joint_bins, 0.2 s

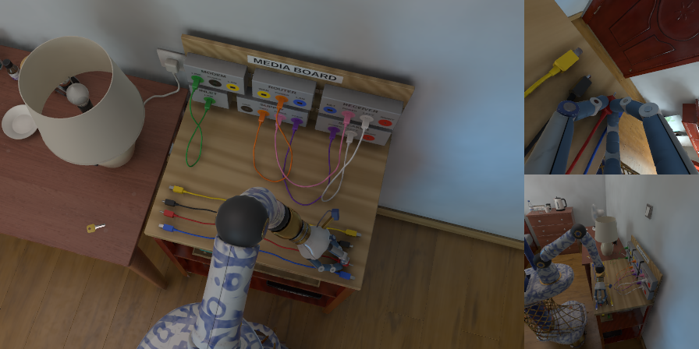R joints 7 50 -7 116 108 -49 42, 387 -274 807, -22 -75 -63, -92 -5 38, 6, tips 0 -14 146, 5 3 142, -11 9 145. Torso joints 523. Base. Camera 92 -105 2248, 33 4 -94, 12 -99 0

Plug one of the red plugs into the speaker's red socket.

123 116 126 137 117 129 126 0 128 128 128 128 127 128 128 128 128 128 128 128 128
